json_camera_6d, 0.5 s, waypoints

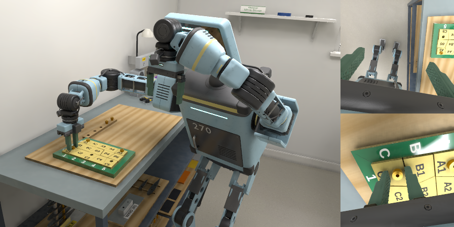R -435 144 1244, -5 93 37, 46 -30 83, 27. L -20 -58 921, -6 93 36, -80 -26 54, 110. Base. Camera 1513, 6 -93 -37
{"right": {"position": [-0.435, 0.144, 1.244], "rotation": [-0.887, -0.213, 0.409, 0.458, -0.305, 0.835], "gripper": 0.027}, "left": {"position": [-0.020, -0.058, 0.921], "rotation": [-0.597, 0.259, -0.759, -0.800, -0.264, 0.539], "gripper": 0.110}, "base": [0.000, 0.000, 0.000]}

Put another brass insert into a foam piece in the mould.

{"right": {"position": [-0.433, 0.130, 1.241], "rotation": [-0.887, -0.213, 0.409, 0.458, -0.305, 0.835], "gripper": 0.027}, "left": {"position": [-0.020, -0.058, 0.921], "rotation": [-0.597, 0.259, -0.759, -0.800, -0.264, 0.539], "gripper": 0.110}, "base": [0.000, 0.000, 0.000]}
